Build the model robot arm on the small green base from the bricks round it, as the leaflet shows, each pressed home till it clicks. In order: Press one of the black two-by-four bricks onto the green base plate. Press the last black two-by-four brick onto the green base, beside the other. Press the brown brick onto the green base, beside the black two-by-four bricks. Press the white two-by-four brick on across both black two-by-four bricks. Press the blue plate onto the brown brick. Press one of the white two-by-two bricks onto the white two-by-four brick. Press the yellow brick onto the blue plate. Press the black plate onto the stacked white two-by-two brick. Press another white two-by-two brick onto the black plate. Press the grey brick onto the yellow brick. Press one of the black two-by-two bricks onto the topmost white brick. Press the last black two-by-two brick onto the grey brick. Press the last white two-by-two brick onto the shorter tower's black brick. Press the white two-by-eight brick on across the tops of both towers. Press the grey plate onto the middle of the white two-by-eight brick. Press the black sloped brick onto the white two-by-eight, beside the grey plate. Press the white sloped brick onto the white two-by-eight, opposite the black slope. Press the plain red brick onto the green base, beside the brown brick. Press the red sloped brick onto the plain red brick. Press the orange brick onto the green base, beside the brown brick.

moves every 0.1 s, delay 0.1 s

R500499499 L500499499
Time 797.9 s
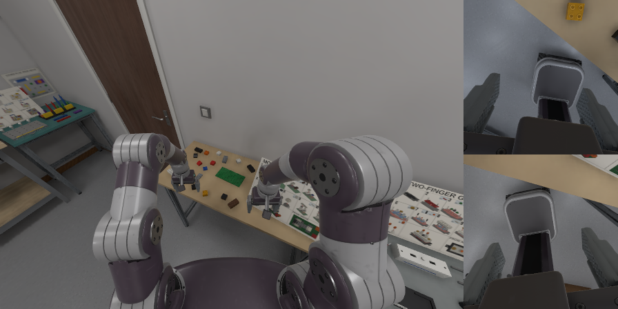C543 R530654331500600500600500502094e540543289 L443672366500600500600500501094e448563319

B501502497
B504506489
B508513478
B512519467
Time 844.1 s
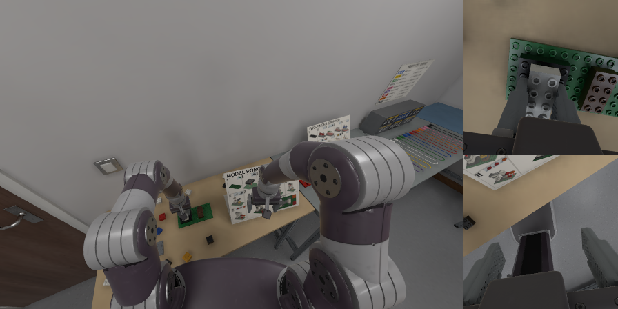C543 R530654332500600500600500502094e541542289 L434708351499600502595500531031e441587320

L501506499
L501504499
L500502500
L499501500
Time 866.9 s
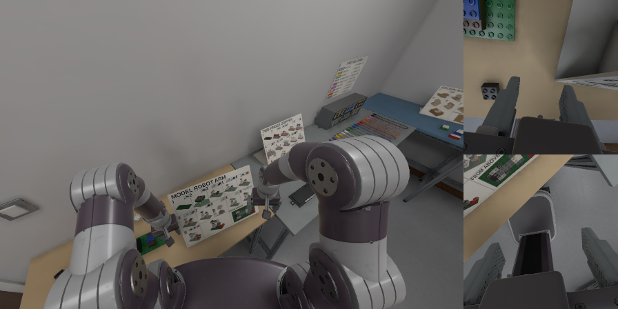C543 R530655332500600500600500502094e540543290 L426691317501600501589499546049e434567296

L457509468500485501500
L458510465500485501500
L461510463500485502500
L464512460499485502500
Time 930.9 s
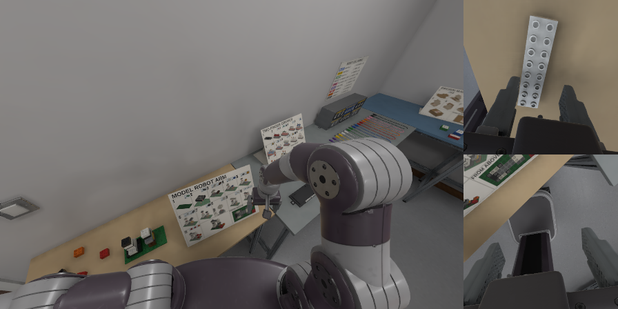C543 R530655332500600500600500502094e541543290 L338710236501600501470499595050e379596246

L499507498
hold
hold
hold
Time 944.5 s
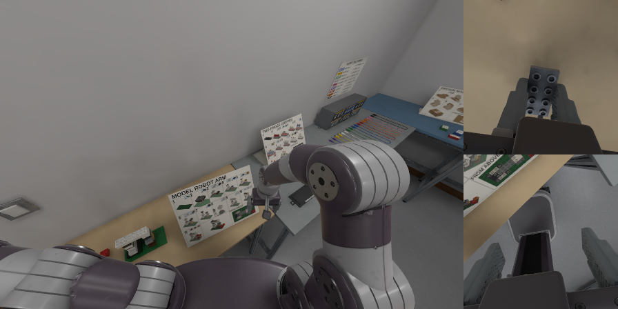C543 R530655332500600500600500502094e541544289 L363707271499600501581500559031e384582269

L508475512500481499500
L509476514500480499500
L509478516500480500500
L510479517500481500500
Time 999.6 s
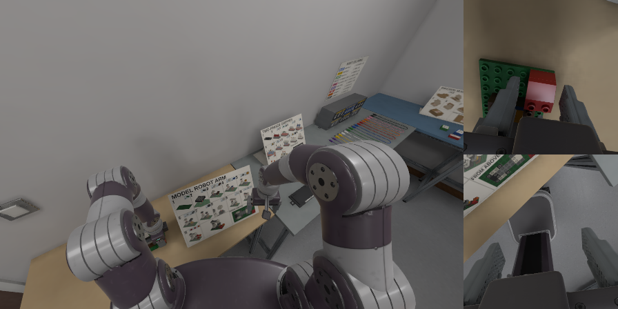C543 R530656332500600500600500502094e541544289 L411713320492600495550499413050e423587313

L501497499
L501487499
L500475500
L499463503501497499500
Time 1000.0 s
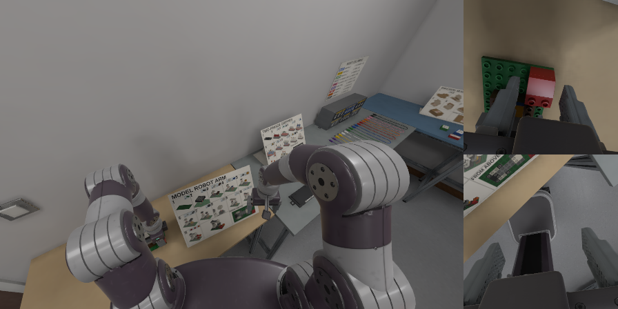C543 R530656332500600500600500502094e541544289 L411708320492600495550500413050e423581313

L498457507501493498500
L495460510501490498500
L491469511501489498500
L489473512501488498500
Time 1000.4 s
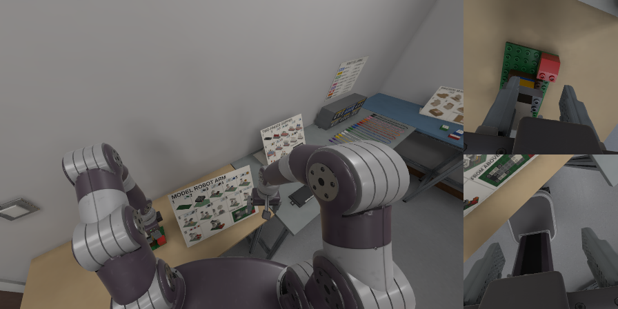C543 R530656332500600500600500502094e541544289 L408692325495600496560500420050e420565315

L483473515501487498500
L473470520502484497500
L462473522503482497500
L454481521503482497500
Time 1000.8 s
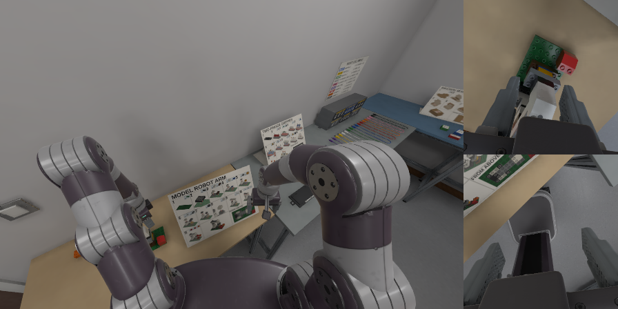C543 R530656332500600500600500502094e541544289 L400681332499600498574500433050e419560310

L448491518503482498500
L445497514504481498500
L445503509504481499500
L444507506504481500500
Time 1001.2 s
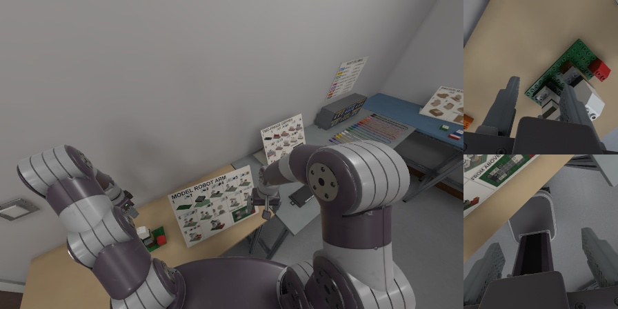C543 R530656332500600500600500502094e541544289 L375679339503600503591499458050e406567306

L445512503504481500500
L446515501505481500500
L447518497505482500500
L448520494504482501500
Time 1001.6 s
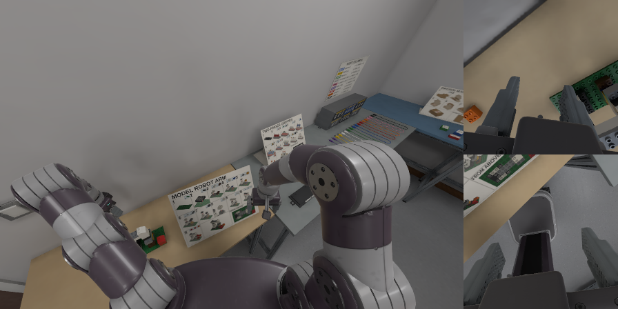C543 R530656332500600500600500502094e541544289 L352685339503599510599499484050e394580304

L448522490504481501500
L450524487505481501500
L452526482505481502500
L454527477504481502500
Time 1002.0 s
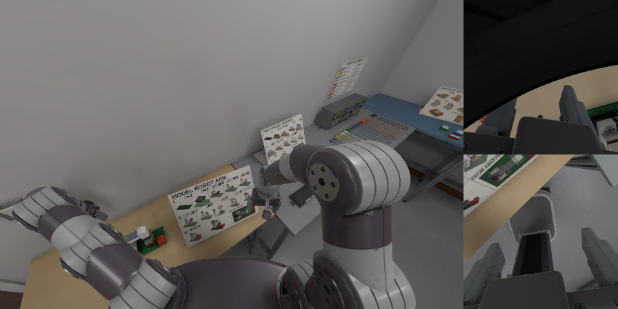C543 R530656332500600500600500502094e541544289 L331695334499599516599499511050e383598299

L460527470504481502500
L465528464504481503500
L473525459504481503500
L483521456504481503500
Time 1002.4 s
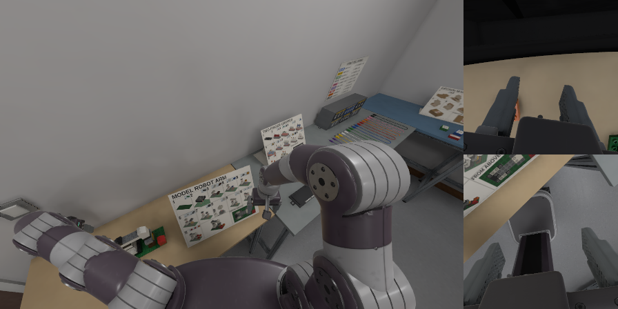C543 R530656332500600500600500502094e542544289 L316706320493598521593499537050e377613289

L492516460503483503500
L498510468502487502500
L501504480501492502500
hold
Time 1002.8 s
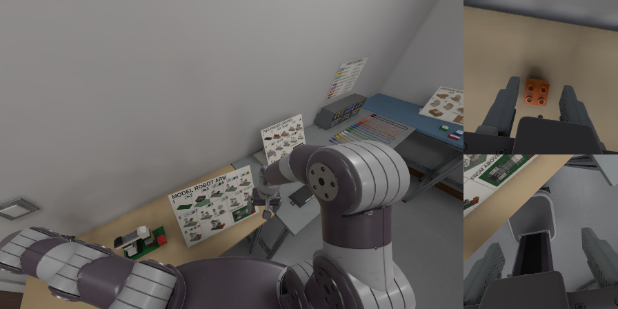C543 R530656332500600500600500502094e541544289 L314711307486596523584500554050e375611282

hold
hold
hold
hold
hold
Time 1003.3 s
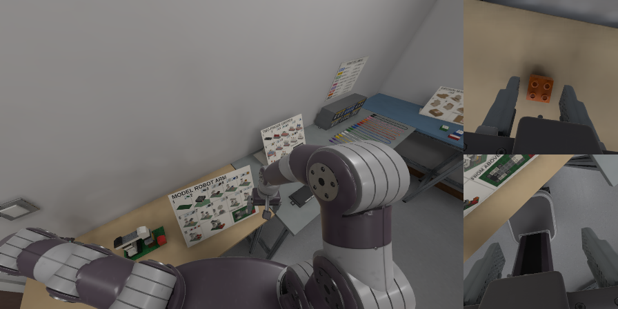C543 R530656332500600500600500502094e541544289 L314711307485596522584500555050e375610282

hold
L502504500
L502510500500501500500
L502513499
L501511499
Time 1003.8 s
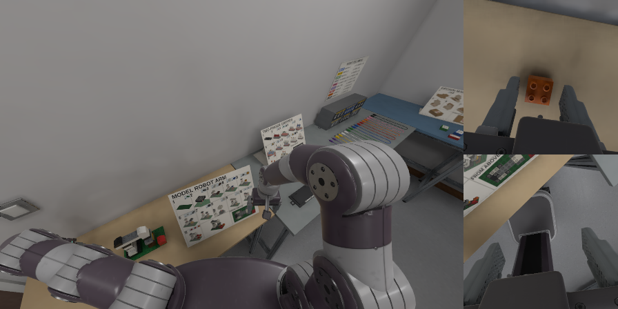C543 R530656332500600500600500502094e541544289 L314715307486596522584500554050e375614282

L501507499
L501503500
hold
hold
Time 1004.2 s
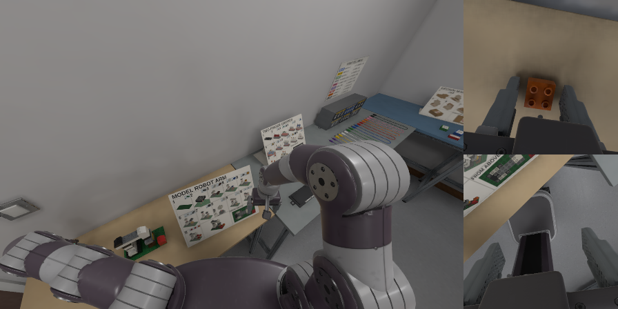C543 R530656332500600500600500502094e541544289 L315718307486596522584500554050e375616282

L501498499500500500473
hold
hold
hold
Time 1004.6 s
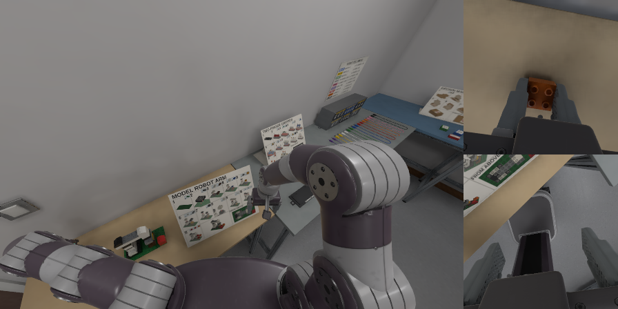C543 R530656332500600500600500502094e541544289 L314717307486596522584500554031e375616282

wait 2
L501491502500500500490
L502482506500498500500
L508475515500492500500
L516473524500485500500
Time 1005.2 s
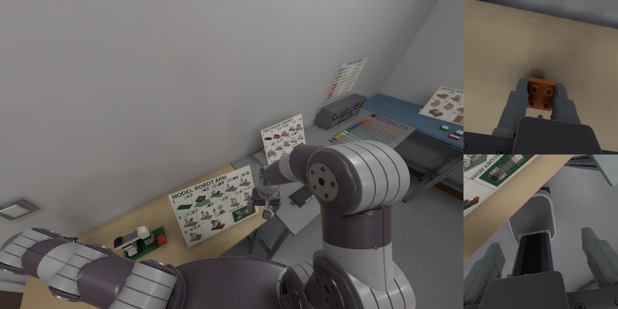C543 R530656332500600500600500502094e542544289 L315712310484596522581500558031e376610284

L527476529500481499500
L536481529500480499500
L540485527500481499500
L543489526500481499500
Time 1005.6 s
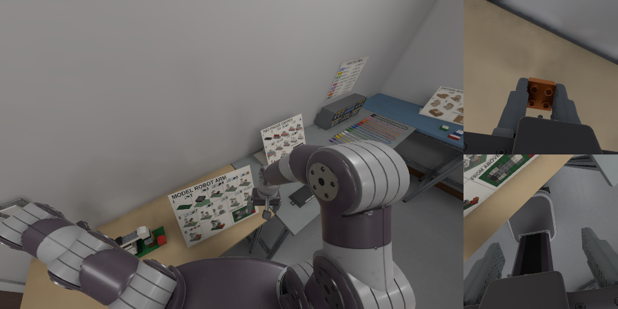C543 R530656332500600500600500502094e541544289 L328703322479596516562500579031e382594294

L545492524500481499500
L547494522500480499500
L548496520500480499500
L549497519500480499500
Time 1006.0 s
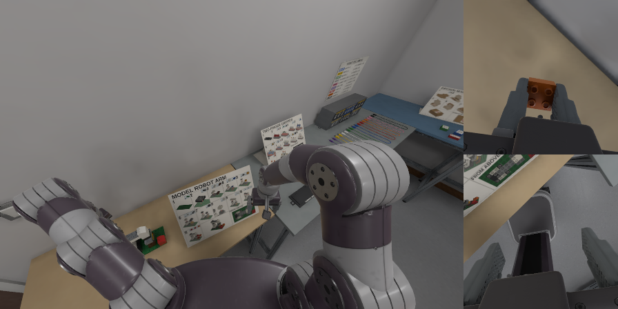C543 R530656332500600500600500502094e541544289 L347701332476596510537500593031e392586305

L550499517500480499500
L550500515500480500500
L551502512500480500500e530496523
L552503510500480499500e529498522
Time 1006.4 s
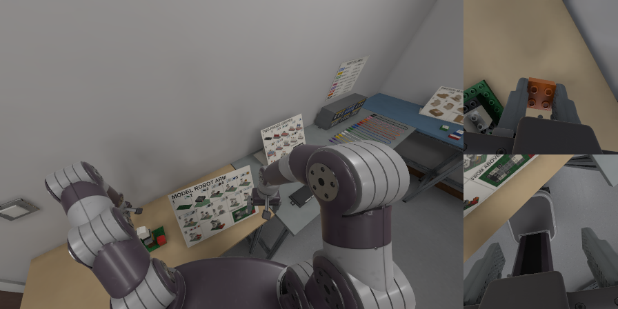C543 R530656332500600500600500502094e541544289 L367701339473596503510500600031e404583315

L552505507500480499500e529500521
L552507503500480499500
L551509497500480500500
L549511491500479500500
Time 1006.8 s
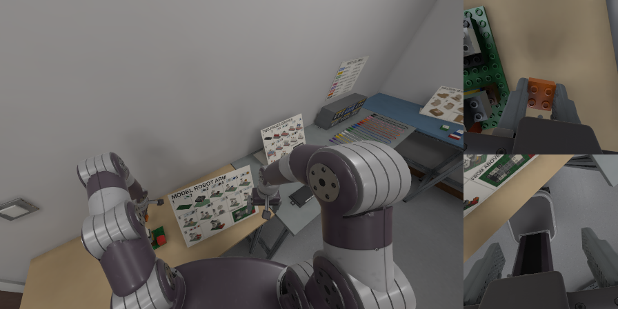C543 R530655331500600500600500502094e541544288 L388704342474596495481500598031e417583323

L541513482500479499500
L532514476500480499500
L520514479500484499500
L509512487500488500500
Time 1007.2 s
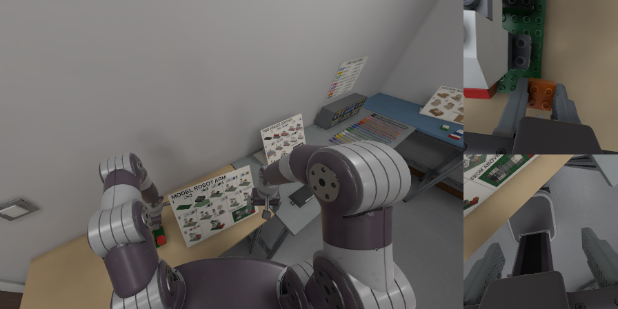C543 R530655331500600500600500502094e541544288 L401710335476596489456500590031e424586325

L503508494
L501505498500498500500
hold
hold
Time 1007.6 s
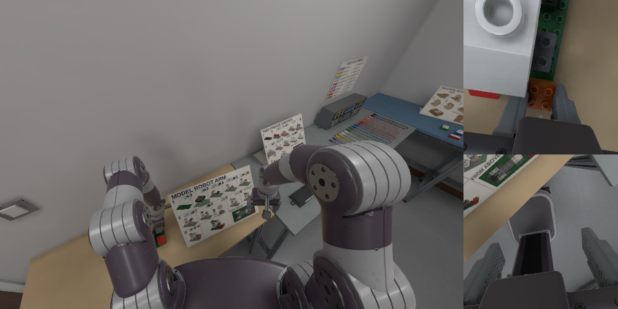C543 R530655331500600500600500502094e541544288 L402713333477596487451500587031e424589325

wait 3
L500499499
hold
L500499499
hold
hold
L499503499501500500500
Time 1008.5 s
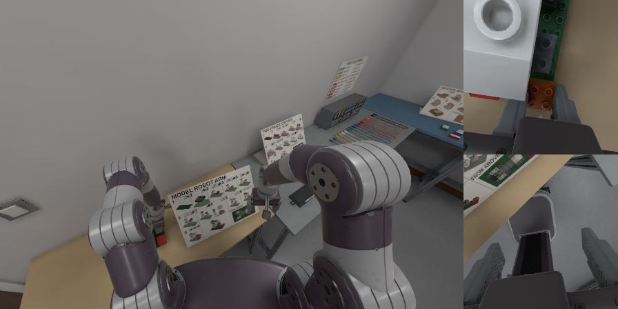C543 R530655332500600500600500502094e541544288 L402713333477596487451500587031e423589325

L499506499
L500506500
L501503500
L500501500
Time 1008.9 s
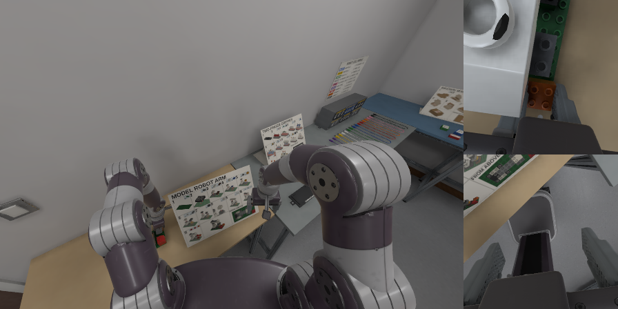C543 R530655332500600500600500502094e541544288 L402715333477597488450499587031e423591325

L499501499
L499501498
hold
L500500499
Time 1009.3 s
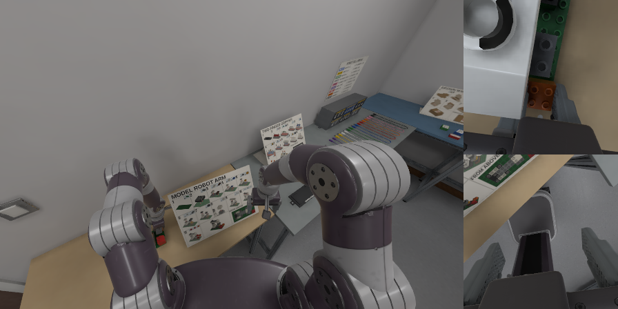C543 R530655332500600500600500502094e540544289 L401715333477597488451499587031e422591325

L501500500
L501505500
L500510499
L500509499
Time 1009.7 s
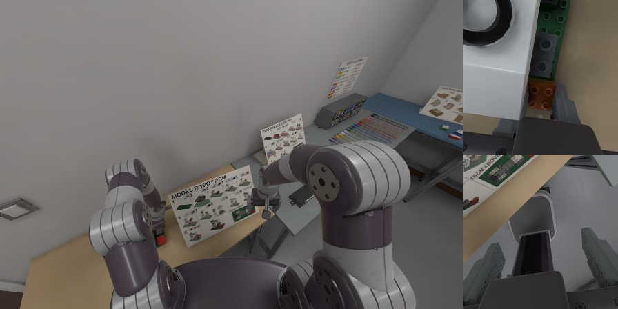C543 R530655332500600500600500502094e540544289 L401716334477596488450499587031e422592326

hold
Re500499500 L500504499e502505495
L500501499
hold
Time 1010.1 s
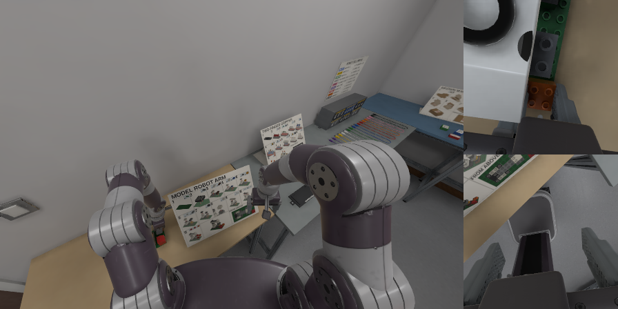C543 R530655332500600500600500502094e540544289 L401716334477596488450499587031e423592324

hold
hold
L500501499500500500519
hold
hold
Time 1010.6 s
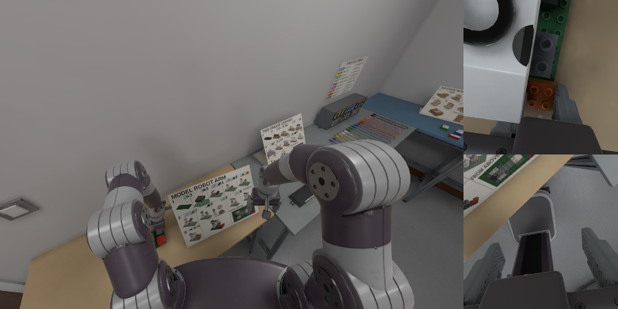C543 R530655332500600500600500502094e541544289 L401716333477596488450499587050e423593324

hold
L501493499
L501484499
L498474497
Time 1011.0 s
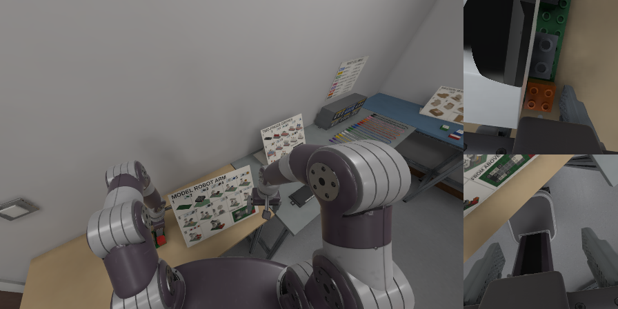C543 R530655331500600500600500502094e541544288 L402714333477596488450499587050e424590323

L493464493
L488458488
L486455484
L485455480
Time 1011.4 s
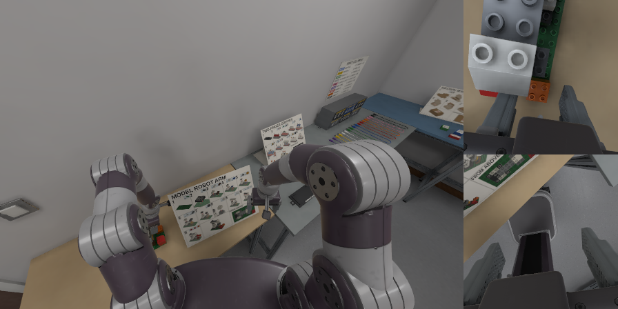C543 R530655331500600500600500502094e541544289 L398699330477597488451499587050e423575316

L486457476
L490460474
L497464474
L509466480
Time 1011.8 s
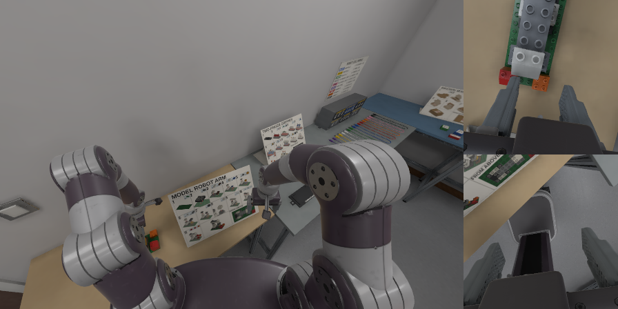C543 R530655332500600500600500502094e541544289 L393682321477597488451498587050e424560304

L521468491
L529470502499500500540
L530473509499500500540
L526478511500500499540
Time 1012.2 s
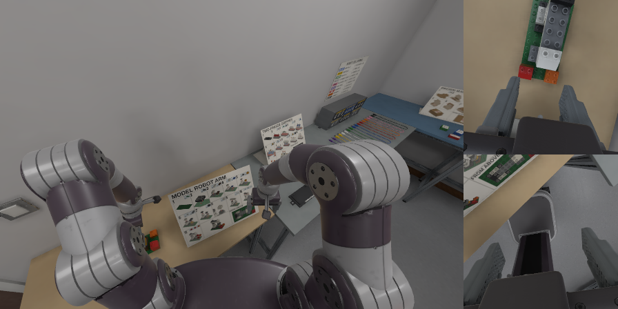C543 R530655332500600500600500502094e541544289 L402669319476596488451498587067e434551297

L519484509500500499512
L511490505
L505495502
hold
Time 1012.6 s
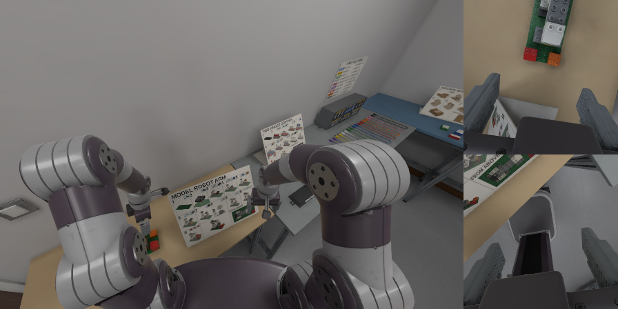C543 R530655332500600500600500502094e541544289 L408663323476596488451499587094e438548296

hold
hold
hold
hold
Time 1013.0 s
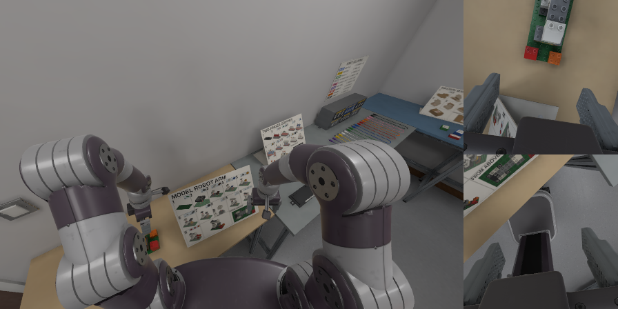C543 R530655332500600500600500502094e541544289 L408663323477597488451499587094e438548296

hold
hold
hold
hold
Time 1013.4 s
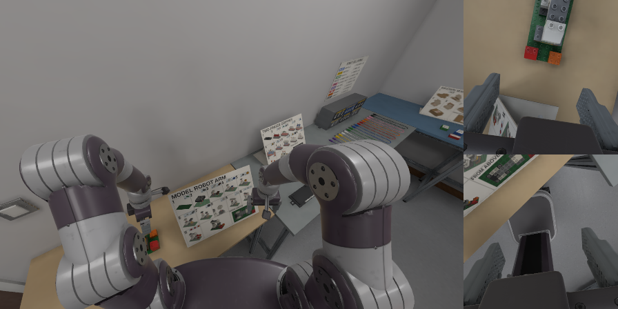C543 R530655332500600500600500502094e541544289 L408663323477597488451499587094e438548296

hold
hold
hold
hold
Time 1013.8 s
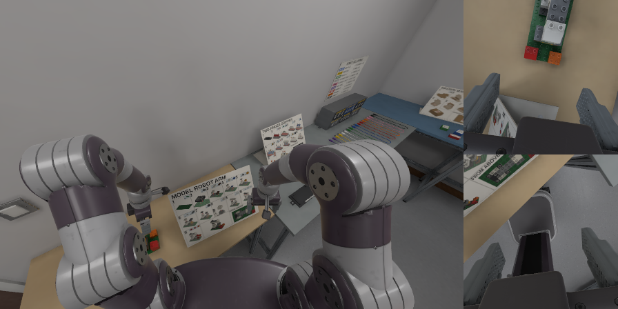C543 R530655332500600500600500502094e541544289 L408663323477597488451499587094e438548296

done
